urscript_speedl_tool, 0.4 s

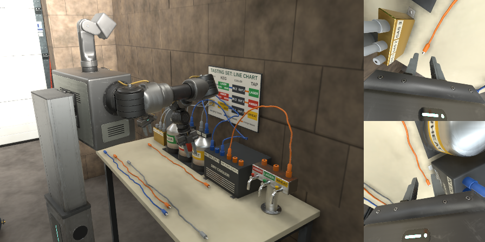R 39 638 1428, 26 97 2, 89 -25 38, 33. L -240 677 1873, 11 96 24, -65 25 -71, 30. Base. Camera 785, -1 30 95, 100 2 0

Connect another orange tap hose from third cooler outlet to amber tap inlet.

speedl(in_tool([-0.113, 0.007, 0.104, 0.14, -0.45, -0.54]), a=5) # right
rq_move(178) # right
speedl(in_tool([0.024, -0.003, 0.030, -0.14, -0.45, 0.53]), a=5) # left
rq_move(185) # left
set_base([0.000, 0.000, 0.000])
